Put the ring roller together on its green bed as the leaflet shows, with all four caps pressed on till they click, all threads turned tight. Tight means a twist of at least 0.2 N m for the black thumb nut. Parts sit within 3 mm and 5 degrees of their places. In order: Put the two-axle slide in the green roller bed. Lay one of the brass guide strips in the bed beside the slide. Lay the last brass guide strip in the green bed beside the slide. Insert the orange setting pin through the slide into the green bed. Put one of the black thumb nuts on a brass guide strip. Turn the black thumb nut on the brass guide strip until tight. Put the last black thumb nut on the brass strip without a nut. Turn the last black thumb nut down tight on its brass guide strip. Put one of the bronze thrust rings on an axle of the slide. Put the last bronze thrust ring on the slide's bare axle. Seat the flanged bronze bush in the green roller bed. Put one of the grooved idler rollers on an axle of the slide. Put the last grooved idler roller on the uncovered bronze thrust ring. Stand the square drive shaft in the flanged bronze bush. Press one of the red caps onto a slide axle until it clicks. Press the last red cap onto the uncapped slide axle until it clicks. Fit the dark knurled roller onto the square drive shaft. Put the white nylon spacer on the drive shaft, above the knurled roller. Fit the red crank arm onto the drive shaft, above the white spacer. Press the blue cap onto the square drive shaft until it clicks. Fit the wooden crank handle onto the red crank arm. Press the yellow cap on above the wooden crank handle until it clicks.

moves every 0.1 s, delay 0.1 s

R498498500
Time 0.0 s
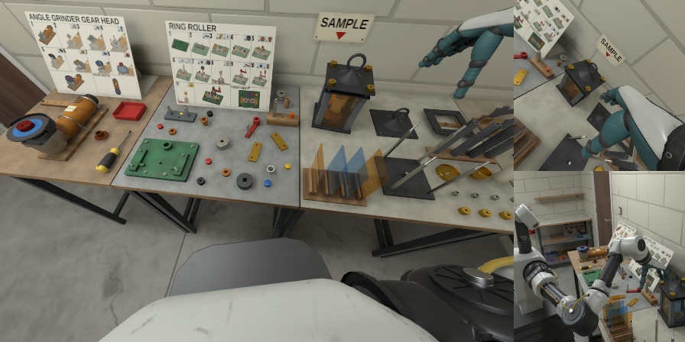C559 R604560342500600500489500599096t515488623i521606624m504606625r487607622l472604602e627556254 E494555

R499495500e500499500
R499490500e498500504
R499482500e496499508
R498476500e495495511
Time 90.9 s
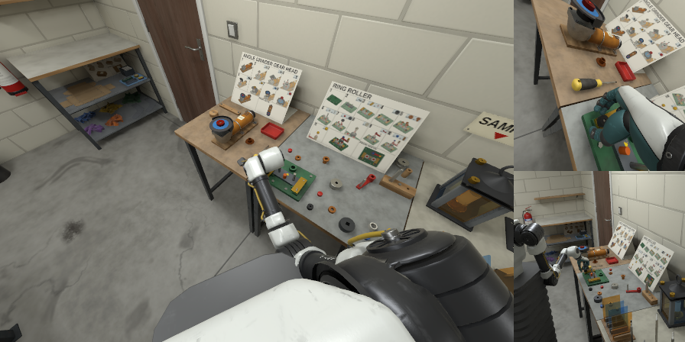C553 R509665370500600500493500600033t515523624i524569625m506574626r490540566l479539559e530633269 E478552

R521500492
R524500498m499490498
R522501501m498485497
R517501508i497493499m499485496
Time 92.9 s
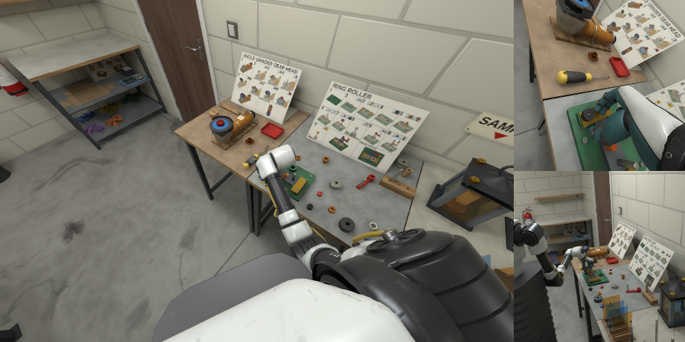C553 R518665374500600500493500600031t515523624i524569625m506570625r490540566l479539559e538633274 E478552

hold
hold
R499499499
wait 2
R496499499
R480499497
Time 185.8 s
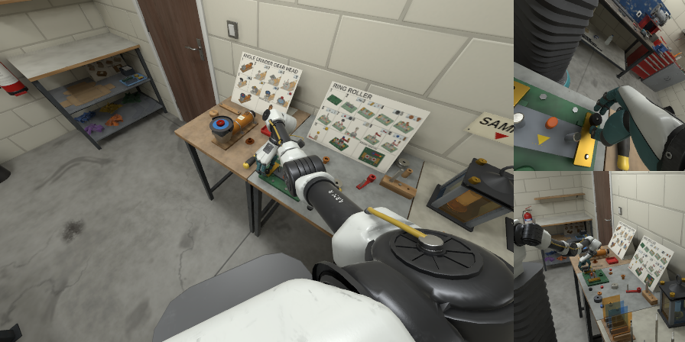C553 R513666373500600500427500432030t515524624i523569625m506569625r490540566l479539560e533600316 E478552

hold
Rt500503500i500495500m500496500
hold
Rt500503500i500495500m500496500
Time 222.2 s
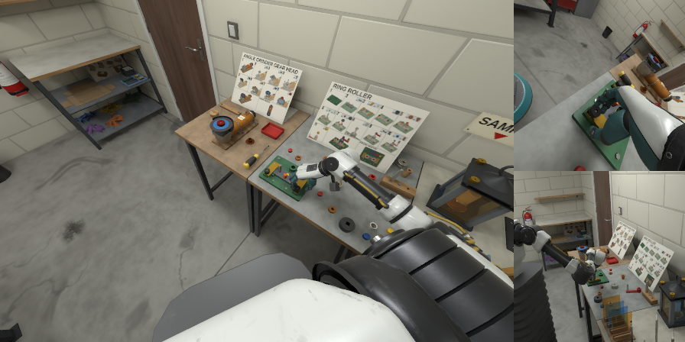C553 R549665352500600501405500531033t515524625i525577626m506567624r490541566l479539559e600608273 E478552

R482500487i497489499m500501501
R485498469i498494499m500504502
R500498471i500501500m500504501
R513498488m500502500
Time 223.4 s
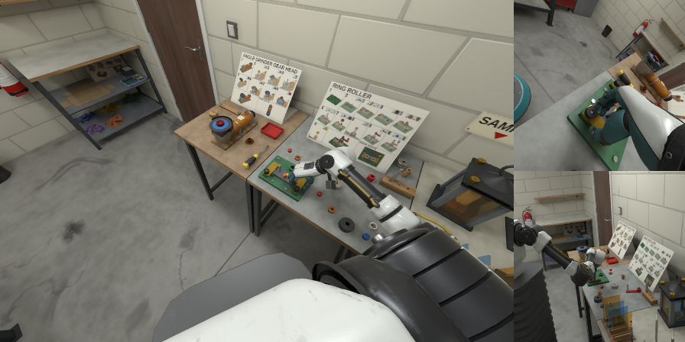C553 R545666351500600500405500532028t515524625i523569625m506566624r490541566l479539559e597611271 E478552

R500498471i500501500
R513498488m500502500
R516499506
R513500516m500495499
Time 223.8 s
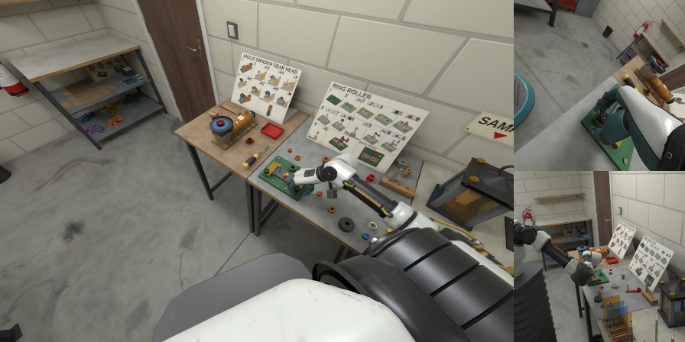C552 R547665346500600501405499531036t515524625i523569625m508580627r490541566l479539559e605604269 E478552

R510500522m499490498
R507500522m498485497
R498500520m499485497
R488500511i497489499m499492498
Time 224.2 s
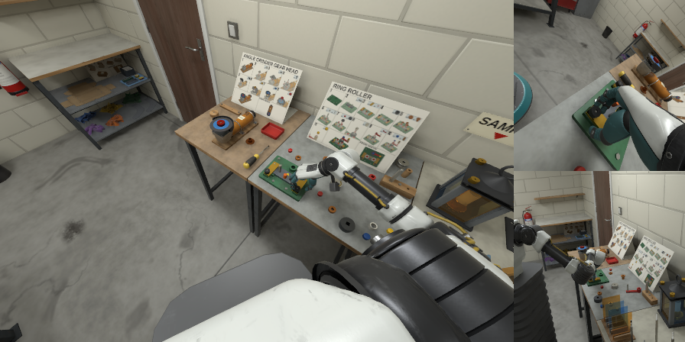C553 R549665352500600501405500531033t515524625i525577626m506567625r490541566l479539559e600608273 E478552

R482500487i498490499m500501501
R485498469m500504501
R500498471i501501500
R513498488m500502500
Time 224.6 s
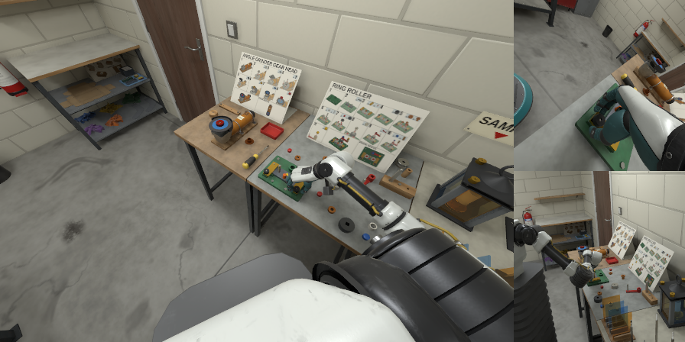C553 R544665345501600501405500532030t515524625i523568625m506570625r490541566l479539559e602608268 E478552

R517499505
R513500516i500501500m500495499
R510500522m499489498
R507500523m498485497
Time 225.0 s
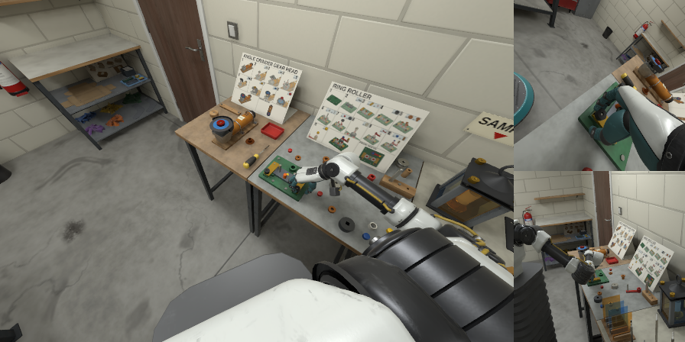C552 R549665349499600501405499531038t515524625i526578626m507576627r490541566l479539559e604605271 E478552

R498500520m499485496
R488500510i497489499
R482500487i498489499m500501501
R485498469m500504502
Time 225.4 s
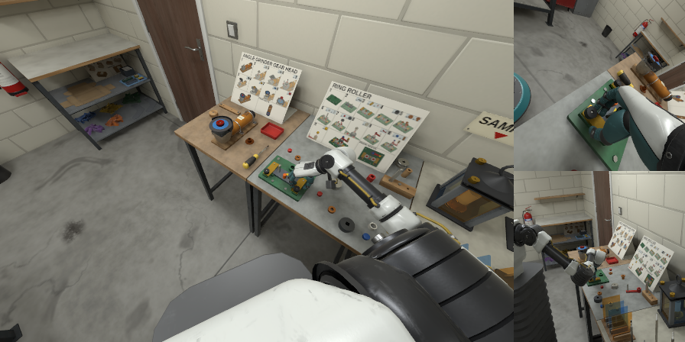C553 R545666351500600500405500532028t515524625i523569625m506566624r490541566l479539559e597611271 E478552

R500498472i500501500m500504501
R513498487
R516499505
R513500516m500495499
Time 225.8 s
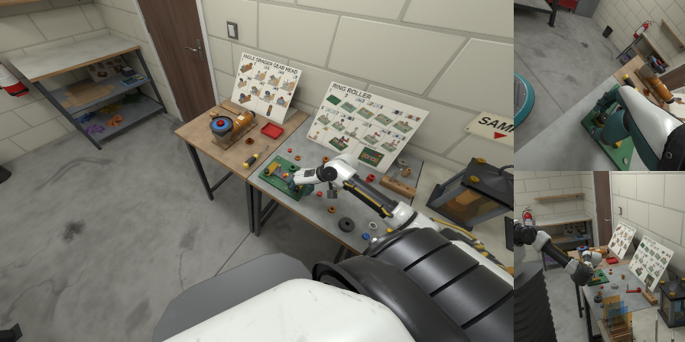C552 R547665345500600501405500531035t515524625i523569625m507579627r490541566l479539559e605604269 E478552

R510500523i500501500m499490498
R507500523m498485497
R498500520m499485497
R489500515i498489499
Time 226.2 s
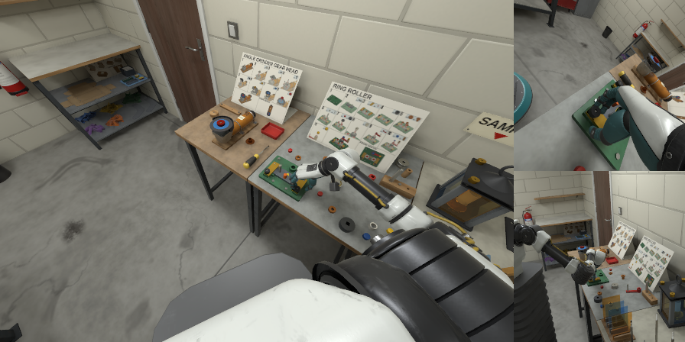C553 R548665353500600500405500532031t515524625i524574626m506566624r490541566l479539559e600608273 E478552

R488499508i498489499m500501501
Ri500497500m500504501
Ri500501500
Rm500502500
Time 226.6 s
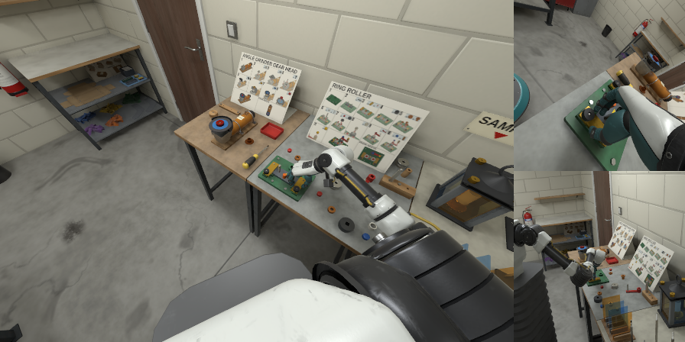C553 R545665354500600501405500532030t515524625i523568625m506569625r490541566l479539559e595612274 E478552

Ri500502500
R496499488
R490500470
R495499466
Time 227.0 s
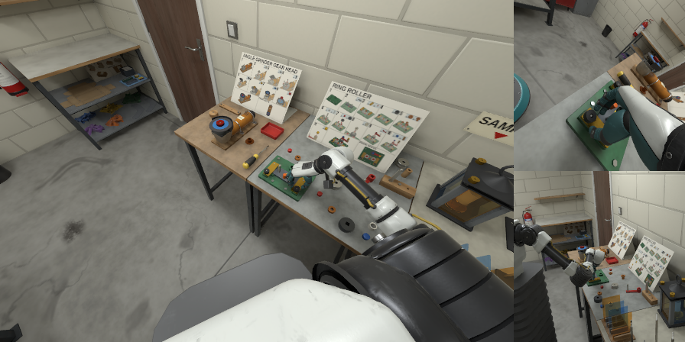C553 R544665349501600501405500532031t515524625i523570625m506570625r490541566l479539559e598611270 E478552

R509498478
R517498498
R515500512
R511500520m500492498
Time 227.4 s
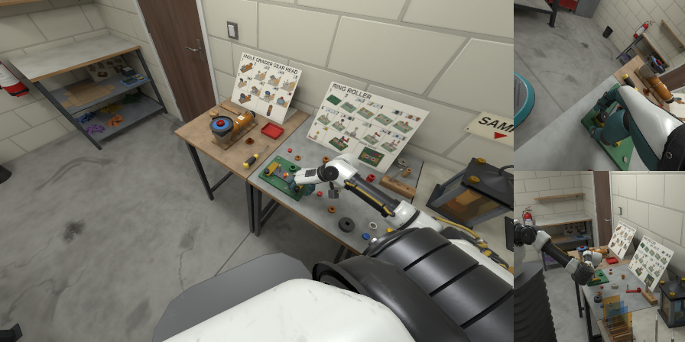C552 R548665346500600501405499531036t515524625i523570625m508581627r490541566l479539559e605604269 E478552

R509500523m498487498
R503500521m499484497
R492501517i498490499m499487497
R484500498i498488499m500499500
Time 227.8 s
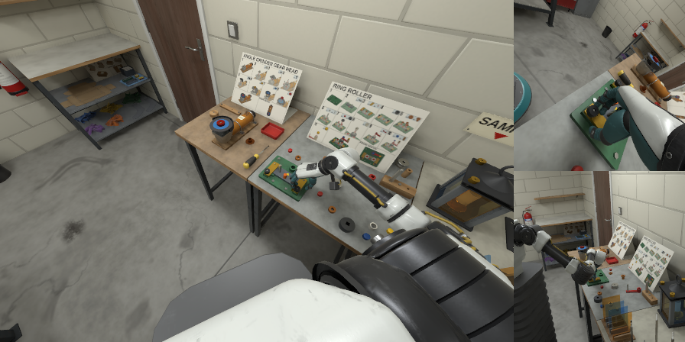C553 R548665353500600501405500532031t515524625i524574626m506566624r490541566l479539559e599609273 E478552

R481499474i499491499m500504501
R492498467i500499500
R508498479i500502500
R516498498i500503500m500501500
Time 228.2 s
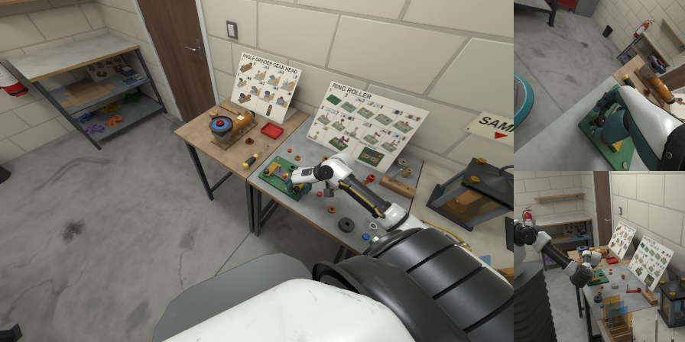C552 R546665344500600501405500532033t515524625i523569625m506575626r490541566l479539559e603606268 E478552

R515499512i500502500
R511500520m499492498
R510500524m498487497
R503500522m499484497
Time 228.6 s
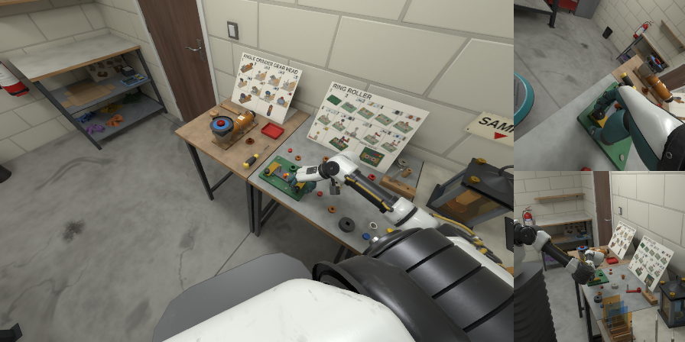C552 R549665349499600501405499531039t515524625i526578626m506577626r490541566l479539559e603606271 E478552

R492500518i497491499m500487497
R484500499i498488499m500498500
R481499475i499492499m500503501
R492499466i500499500m500505501
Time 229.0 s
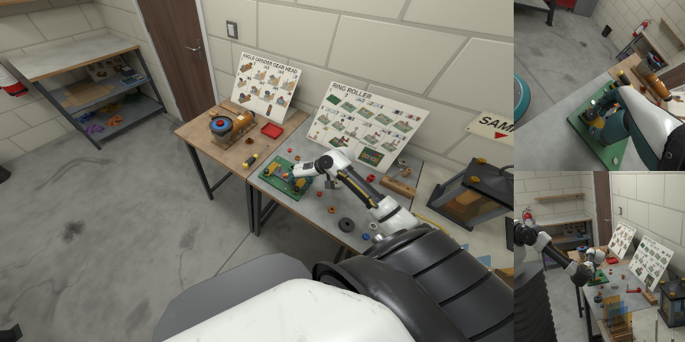C553 R544666349500600500405500532028t515524625i523568625m506567625r490541566l479539559e598611270 E478552

R508498478i500502500
R516498498
R515499512
R511500520m499492498
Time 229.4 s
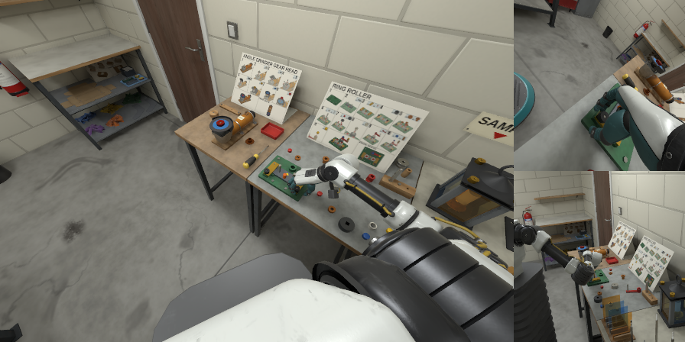C552 R548665347500600501405499531037t515524625i523570625m508582627r490541566l479539559e605604269 E478552

R510500523m498487498
R503500522m498484497
R493500518i498491499m499486497
R484500500i498488499m500497500
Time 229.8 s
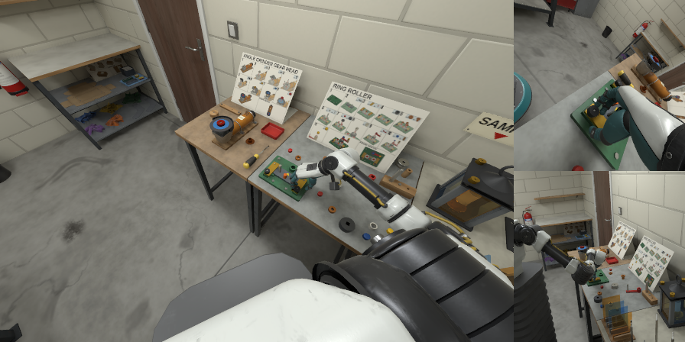C553 R547666353500600500405500532029t515524625i524571625m506565624r490541566l479539559e598609273 E478552

R481499475i499492499m501503501
R491498467i500499500m501505501
R508498478i500502500
R517498497m500502500
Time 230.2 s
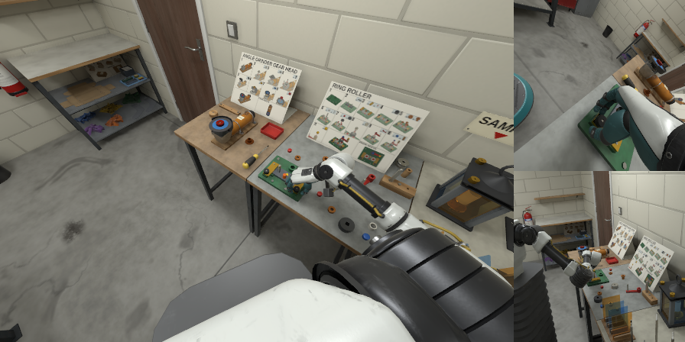C552 R545665344500600501405500532031t515524625i524568625m507572626r490541566l479539559e603607268 E478552

R515499512
R511500520m499493498
R509500524m497487497
R503500522m498484497
